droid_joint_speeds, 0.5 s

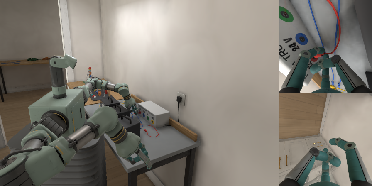R joints 133 75 -112 131 -120 88 -158, 448 -328 216, 56 10 -82, 81 14 57, 31, tips 0 29 102, 19 10 146, -18 10 147. L joints 109 93 -114 120 -133 83 -143, 403 509 40, 38 10 -92, -79 -49 -38, 18, tips 0 -29 103, 10 -5 146, -10 -5 146. Torso joints 259. Base. Camera 415 -907 685, 2 95 -31, 100 -1 1

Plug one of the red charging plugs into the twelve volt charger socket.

[0.00, 0.00, 0.00, 0.00, 0.00, 0.00, 0.00, 0.78, 0.000, 0.000, 0.000, 0.000, 0.000, 0.000, 0.000, 0.000, 0.000, 0.00, 0.01, 0.02, -0.04, 0.02, 0.01, -0.06, 0.98, 0.000, 0.000, 0.000, 0.000, 0.000, 0.000, 0.000, 0.000, 0.000, 0.000, 0.000, 0.000, 0.000]
